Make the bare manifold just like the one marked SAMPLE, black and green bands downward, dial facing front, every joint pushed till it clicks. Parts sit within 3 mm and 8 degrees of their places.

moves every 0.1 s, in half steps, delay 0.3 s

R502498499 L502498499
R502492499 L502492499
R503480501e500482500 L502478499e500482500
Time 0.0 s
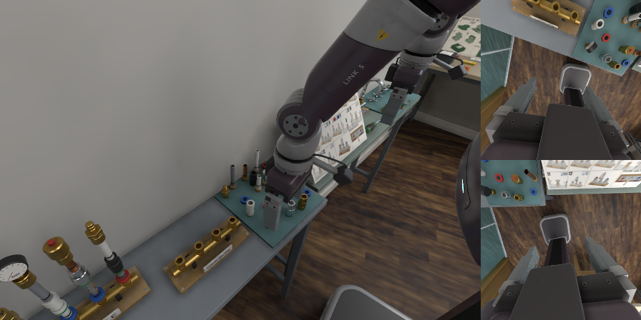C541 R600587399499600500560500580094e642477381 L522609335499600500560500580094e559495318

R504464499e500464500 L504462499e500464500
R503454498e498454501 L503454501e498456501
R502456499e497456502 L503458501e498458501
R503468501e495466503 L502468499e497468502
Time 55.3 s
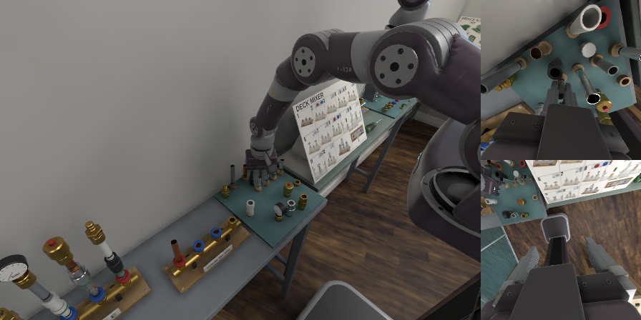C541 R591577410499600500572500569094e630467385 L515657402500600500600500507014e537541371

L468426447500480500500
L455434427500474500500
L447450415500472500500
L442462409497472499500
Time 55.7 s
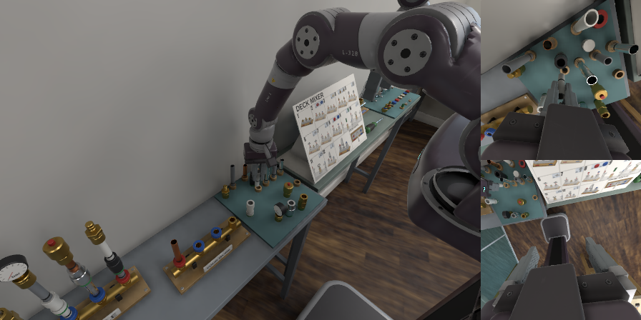C541 R591577410499600500572501569094e630467385 L514649399499600501600501510014e536532369

L441468407497472499500
L440472408498472501500
L441476407498470501500
L440480405498470501500
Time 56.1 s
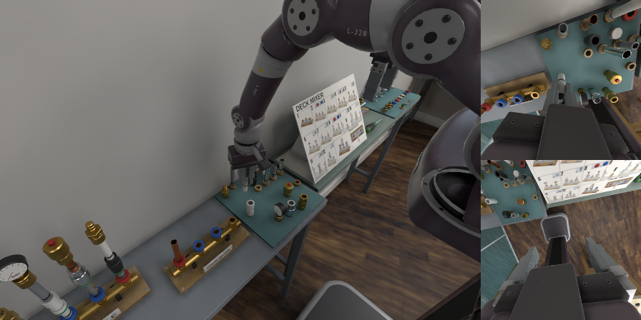C541 R591577410499600500572500569094e630467385 L501637381500600501595500531014e529520358

L440484405498472501500
L440490405497472499500
L441494407497472499500
L445500412498474501500
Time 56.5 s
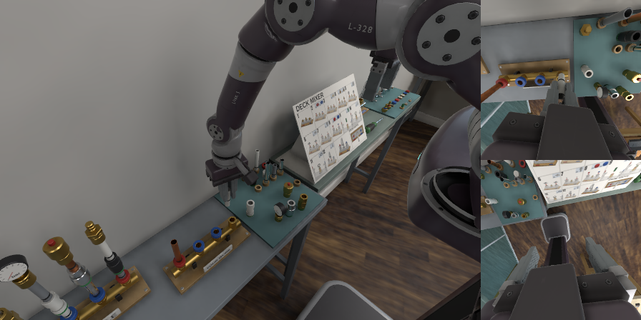C541 R591577410499600500572501569094e630467385 L489633362499600501587500550014e521515345

L451506425499478503500
L467514445498484501500
L480516465
L492510484
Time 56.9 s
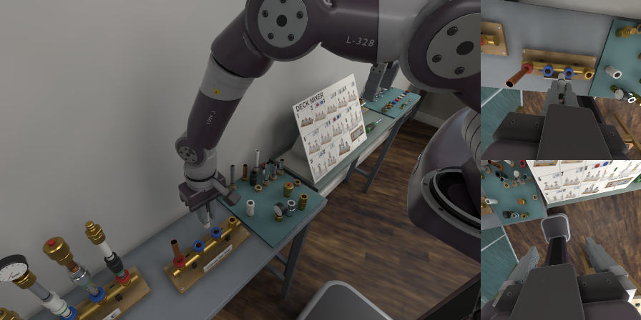C541 R591577410499600500572500569094e630467385 L477632344500600501576500565014e514516332

hold
hold
hold
hold
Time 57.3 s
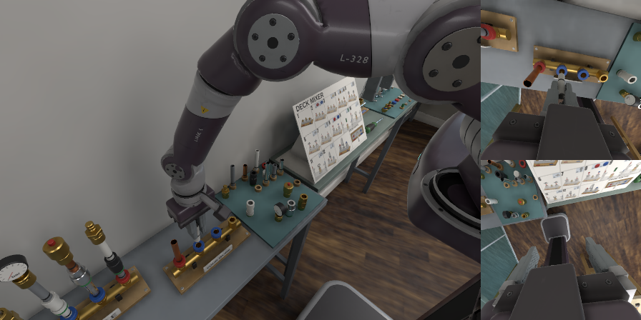C541 R591577410499600500572500569094e630467385 L473635337499600500572501569014e511519327

hold
hold
hold
L504498499
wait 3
L503498501
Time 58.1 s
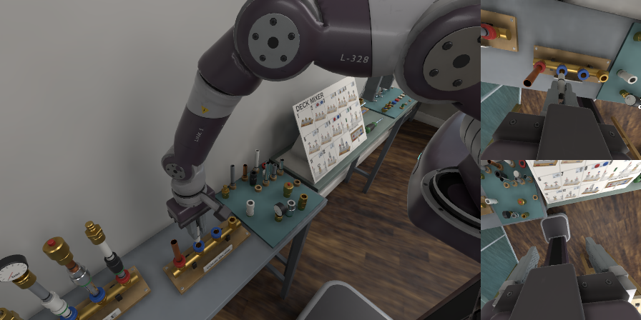C541 R591577410499600500572500569094e630467385 L473635337499600500572501569014e511519327

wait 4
L501508502
L501520504
L501524504501498502500
L503520501
L502514499
L503508498
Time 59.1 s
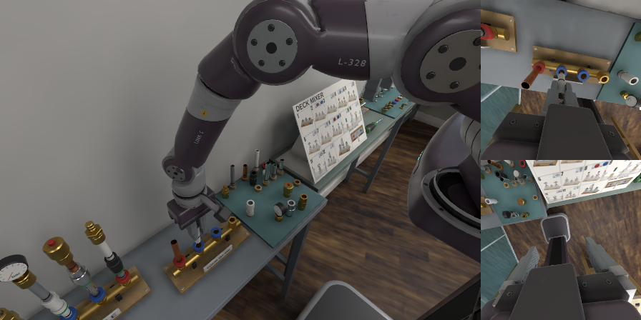C541 R591577410499600500572500569094e630467385 L473637338499600500572501569014e510521328

L503506501
L503506501
L503508501
L502508499
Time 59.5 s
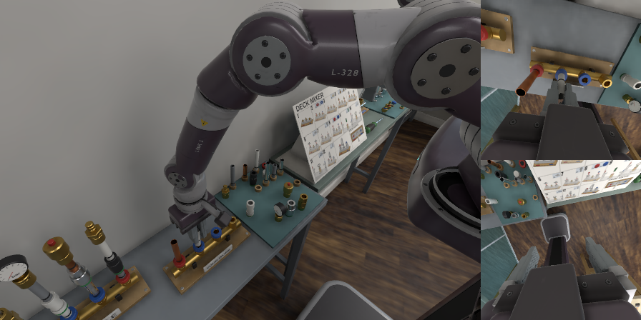C541 R591577410499600500572500569094e630467385 L473641338499600500572501570014e509525328

hold
hold
hold
L502492499
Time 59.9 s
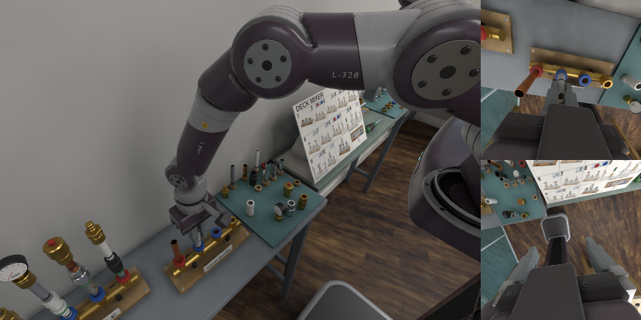C541 R591577410499600500572500569094e629467385 L473642338499600500572501570014e509526328

L503474501
L503462501
L504462499
L506474498
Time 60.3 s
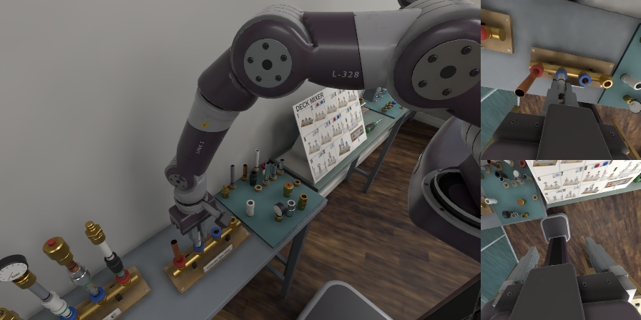C541 R591577410499600500572500569094e629467386 L472641338499600500572501570014e509525328

hold
hold
L500500500
hold
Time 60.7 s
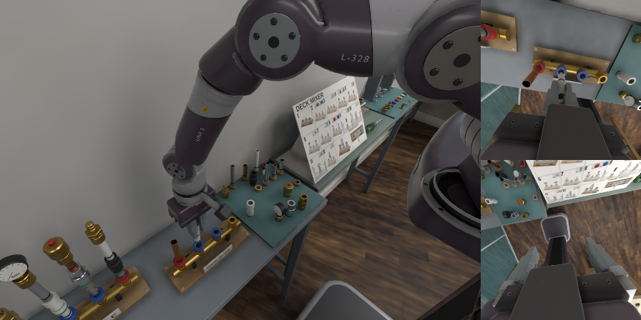C541 R591577410499600500572500569094e630467385 L473635338499600500572501570014e511519328

hold
hold
hold
hold
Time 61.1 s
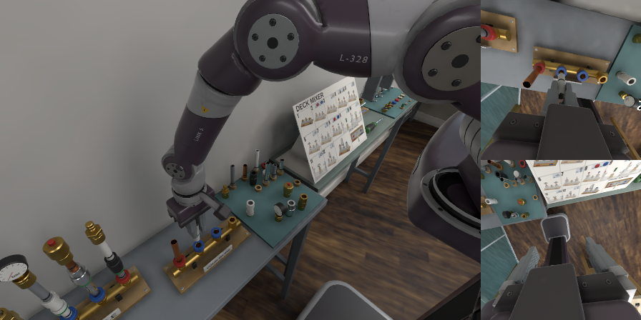C541 R591577410500600500572500569094e630467385 L472635338499600500572501570014e511520328

L503510501
L502522499
L502524499
L502520499500500500500
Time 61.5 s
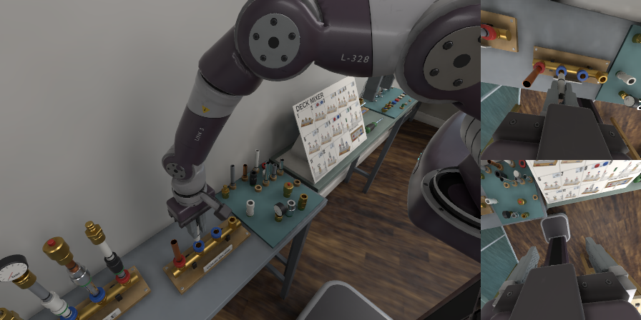C541 R591577410499600500572500569094e630467385 L473635338499600500572501570014e511519328

L503514501
L504508499
L504506499
L504506499
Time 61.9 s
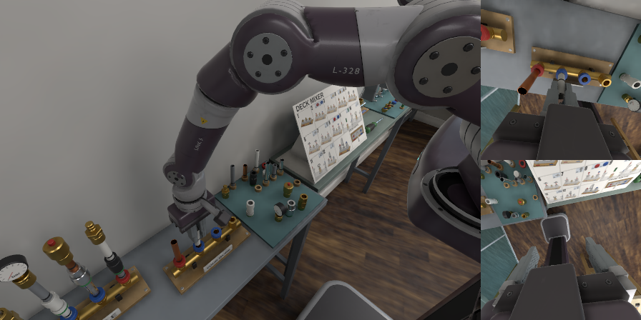C541 R591577410499600500572500569094e630467385 L472640338499600500572500570014e510524328

L503508501
L503508501
hold
hold
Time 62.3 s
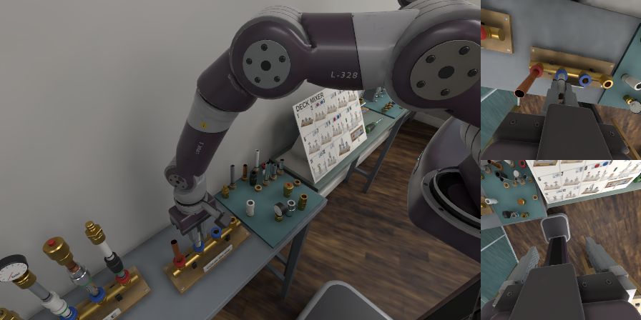C541 R591577410499600500572500569094e630467385 L473642338499600500572501570014e509525328

L502492499
L502474499
L500462500
L504462499
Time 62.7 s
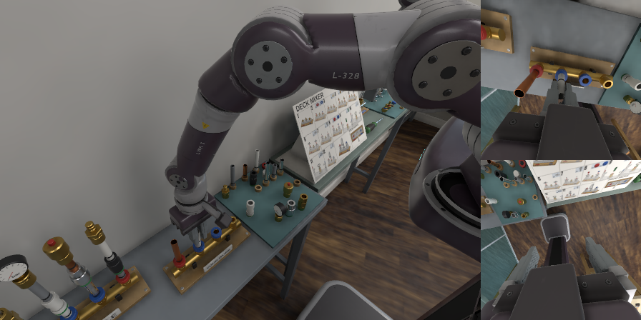C541 R591577410499600500572500569094e629467386 L473642338499600500572501570014e509526328

L506474498
L504488499
hold
hold
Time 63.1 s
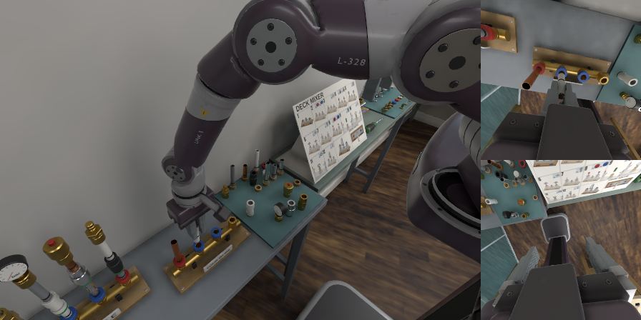C541 R591577410499600500572500569094e630467385 L473636338499600500572501570014e510520328

hold
hold
hold
hold
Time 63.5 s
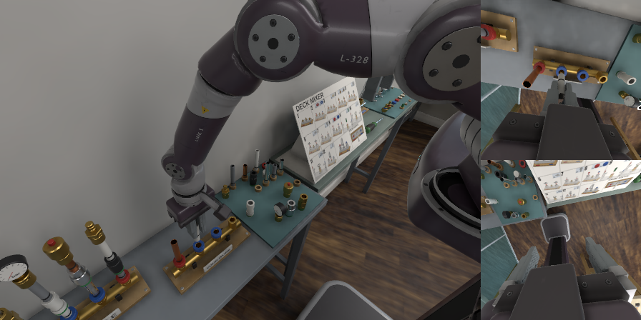C541 R591577410499600500572500569094e630467385 L472635338499600500572501570014e511520327

hold
hold
hold
L504510499
L504520499
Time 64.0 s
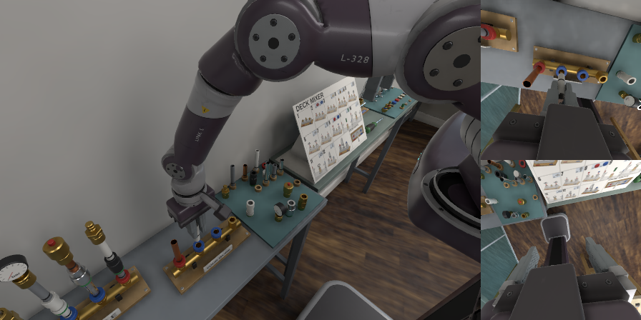C541 R591577410499600500572500569094e630467385 L473635338499600500572501570014e511520327

L504524499
L502520499
L502514499500500500500
L503510501
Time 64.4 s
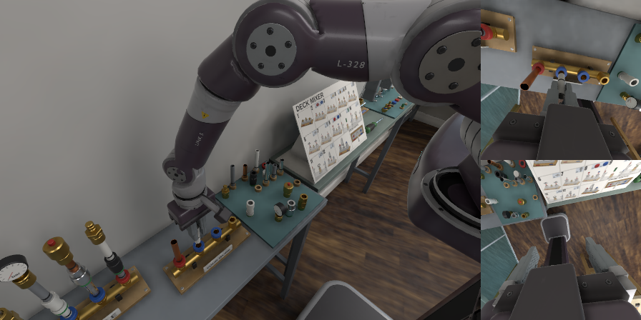C541 R591577410499600500572500569094e630467385 L473638338499600500572500570014e510521328

L503506501
L503506501
L503506498
L504508499
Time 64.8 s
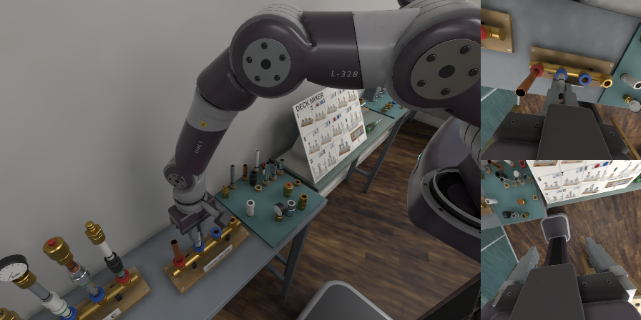C541 R591577410499600500572500569094e630467385 L473642338500600500572500570014e509525328

hold
L500502500
hold
hold
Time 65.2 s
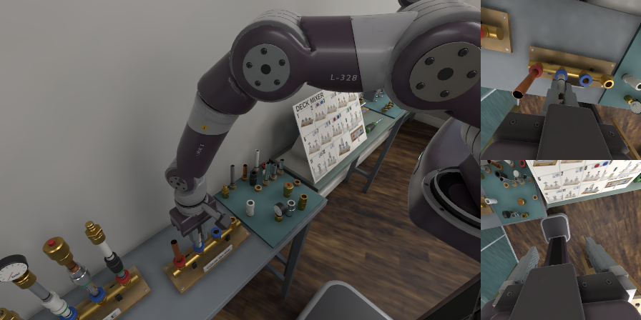C541 R591577410499600500572500569094e630467385 L473643338499600500572501570014e509526328

L503508501
L503522501
L503528501
L502528499
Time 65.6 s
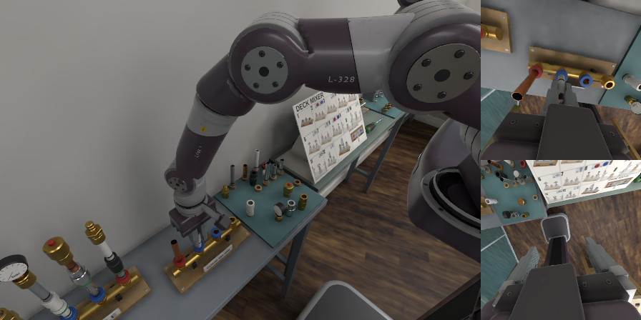C541 R591577410499600500572500569094e630467385 L473644338500600500572500570014e509527328

L503524498
hold
hold
L505506497
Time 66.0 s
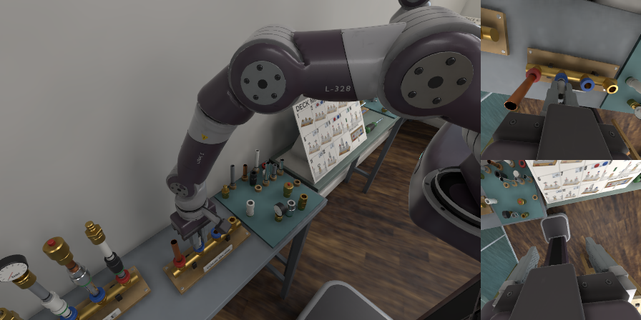C541 R591577410499600500572501569094e629467386 L472647338499600500572500570014e508531328

L505500497
L505496497
L505492497
hold
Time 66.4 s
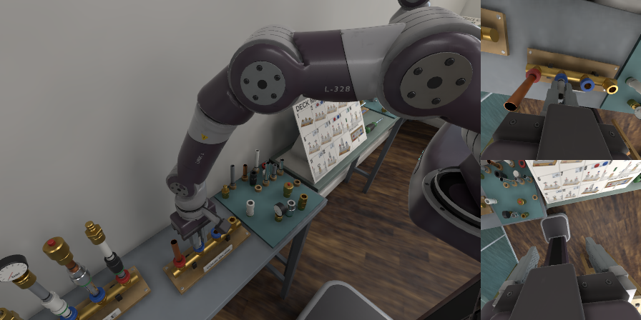C541 R591577410499600500572500569094e629467386 L472647338499600500572501570014e508531328

L505492497500500500500
hold
hold
L505492497500500500513
hold
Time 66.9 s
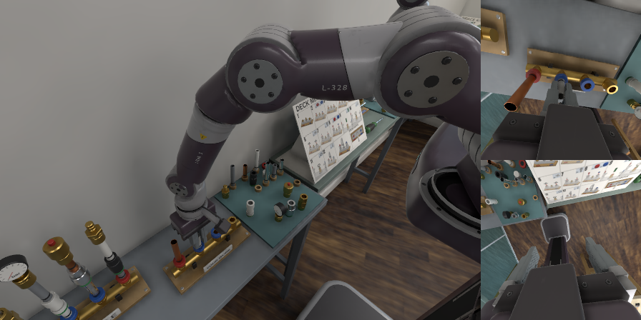C541 R591577410499600500572500569094e630467385 L472647338500600500572500570014e508530328

L505492497
hold
L501494502
L501476502
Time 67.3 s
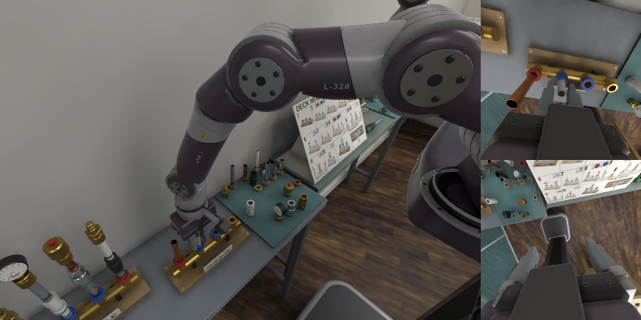C541 R591577410499600500572500569094e630467385 L473647338500600500572500570027e508530328

L506452506
L522440526
L541442552
L555458574
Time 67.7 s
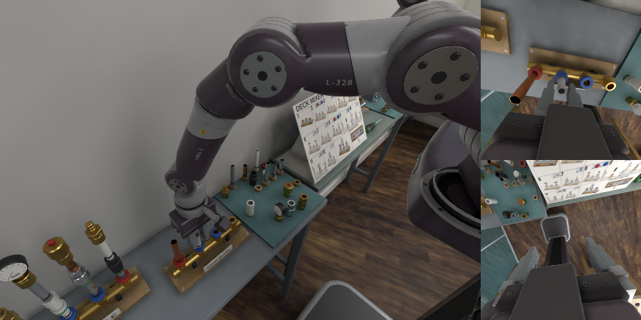C541 R591577410500600500572500569094e630467385 L472644338499600500572500570027e509528328

L562474584500500500503
L565484589
L565488591
L565490591
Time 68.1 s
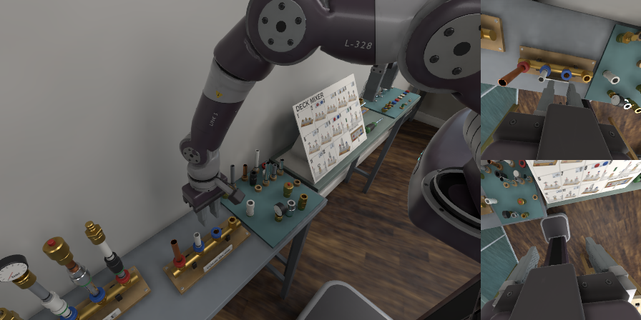C541 R591577410499600500572500569094e630467385 L481634349499600500572501570027e514517334

L566494590
L568496589
L566498590
L566500590
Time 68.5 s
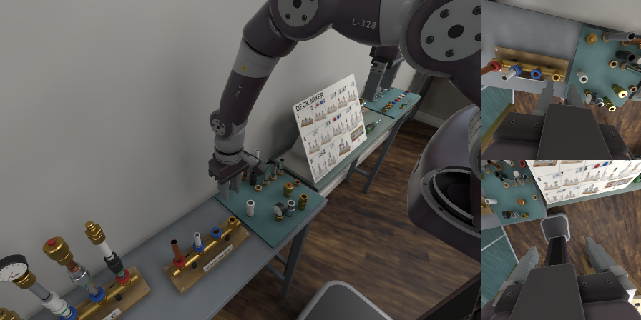C541 R591577410500600500572500569094e630467385 L493631368499600500572501570030e522514347

L565502591
L565506591
L564508590
L560514580
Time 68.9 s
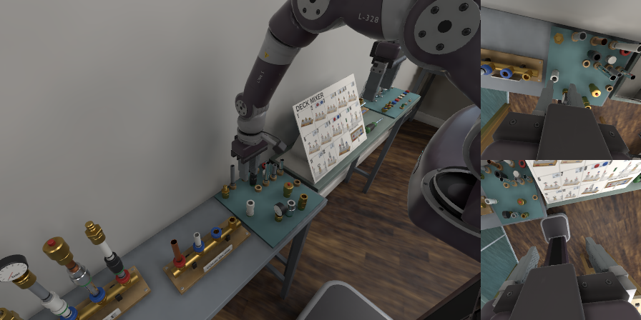C541 R591577410499600500572500569094e630467385 L506631387499600500572501570030e532515358

L552516571
L537520550
L522520531
L510514512
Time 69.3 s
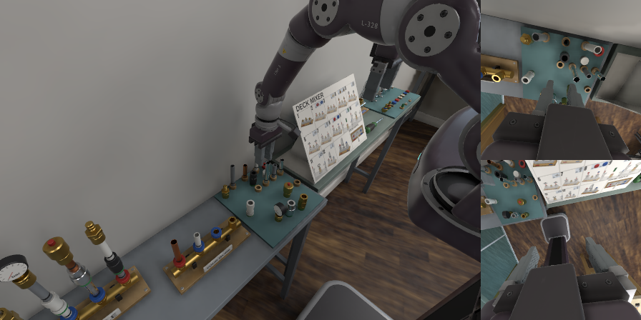C541 R591577410499600500572500569094e630467385 L519634404499600500572501570030e541519369

hold
hold
hold
hold
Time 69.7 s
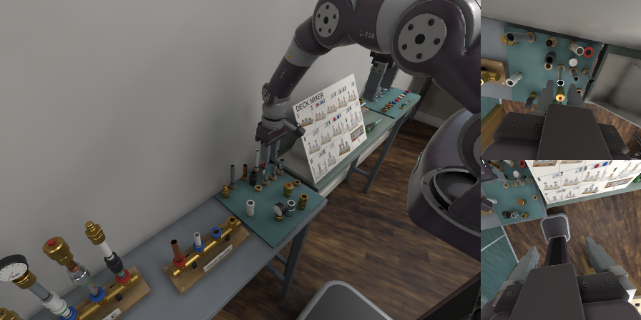C541 R591577410499600500572500569094e630467385 L523637411499600500572500570030e544525373

L502500499
L502502499
L502516499
L501530497
L501540497
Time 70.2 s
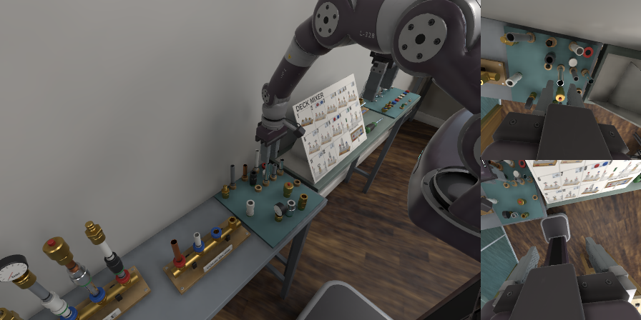C541 R591577410499600500572500569094e630467385 L523637410499600500572500570030e544525373

L499540498
L501534497
L501522497
L502510499
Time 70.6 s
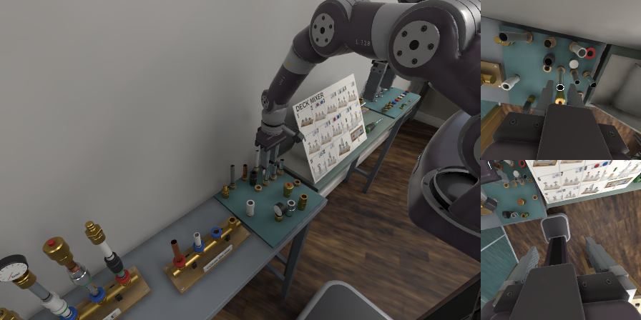C541 R591577410499600500572500569094e630467385 L522643411499600500572500570030e544530374

hold
hold
L501498497500500500470
hold
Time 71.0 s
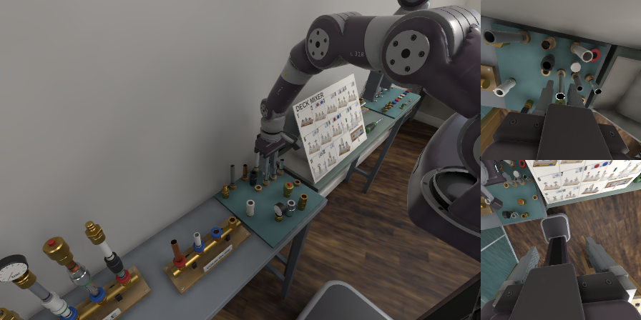C541 R591577410499600500572500569094e630467385 L522648410500600500572500570030e543535374

hold
hold
hold
hold
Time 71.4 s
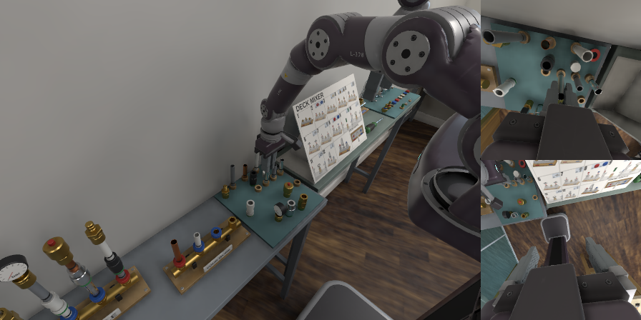C541 R591577410499600500572500569094e630467385 L522649410500600500572500570014e543535374

hold
hold
L499498498
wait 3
L501474497
L498450494
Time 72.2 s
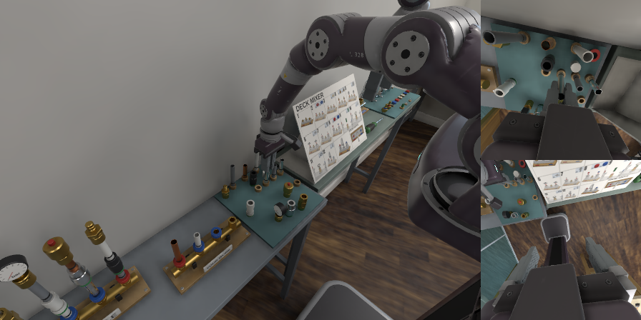C541 R591577410499600500572500569094e630467385 L522649410500600500572500570014e543535374

L485432474
L472428449
L457434430
L449448419
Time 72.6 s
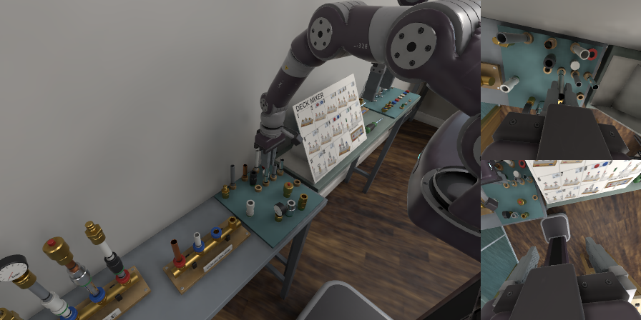C541 R591577410499600500572500569094e630467385 L522642410499600501572500570014e543530374

L446462414
L445468412
L444472410
Re498502501 L444476410e459470448
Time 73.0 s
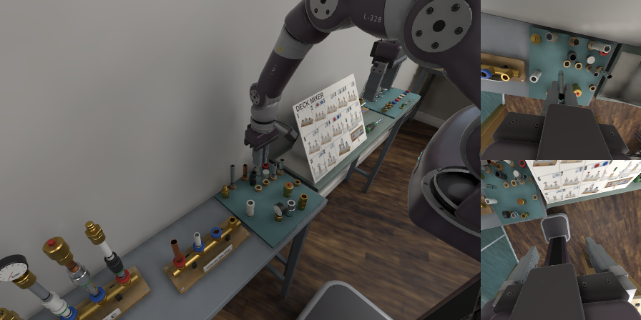C541 R591577410499600500572501569094e630467385 L512630395499600501572500570014e538516365

L444480407
L444484407
L442490409
L442494409
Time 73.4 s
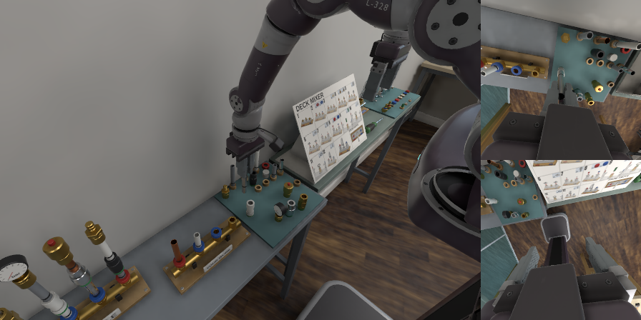C541 R591577410499600500572501569094e630467385 L501625377499600501572500570014e530509354

L447500415
L455506427
L469514449
L482516469
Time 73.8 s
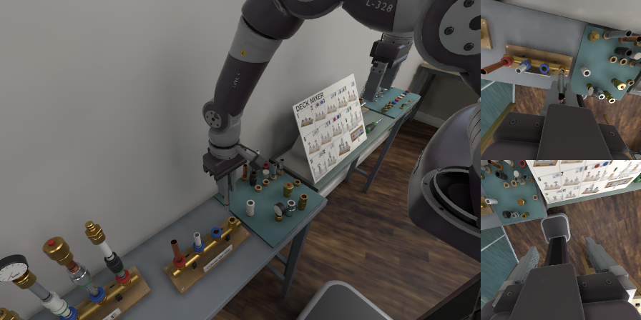C541 R591577410499600500572501569094e630467385 L489623359500600501572500570014e523507342

L495512484
hold
hold
hold
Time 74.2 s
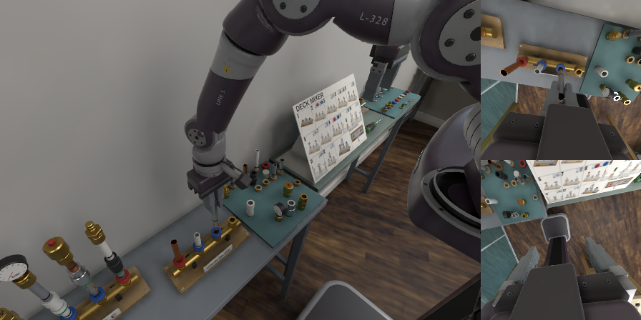C541 R591577410499600500572500569094e630467385 L482626349500600500572500570014e518509335

hold
hold
L503498501
hold
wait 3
